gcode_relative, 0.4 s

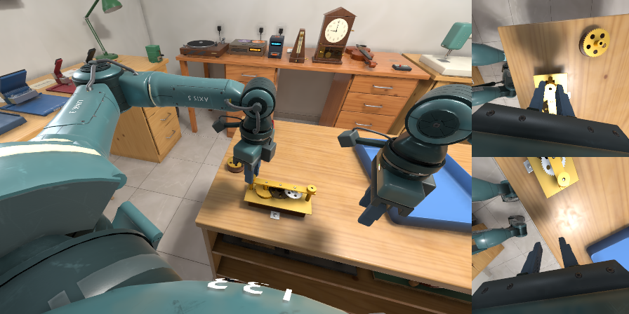R 417 -21 126, -1 0 -100, 99 16 -1, 34. L 387 226 89, -1 0 -100, 99 10 -1, 21. Base. Head 38 42. Camera 95 51 453, 59 46 -67, 61 -79 0

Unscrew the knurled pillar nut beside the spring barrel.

T2 G91 G1 X0.1 Y0.0 Z0.0 A-0.5 B0.3 C-35.1 S35.9
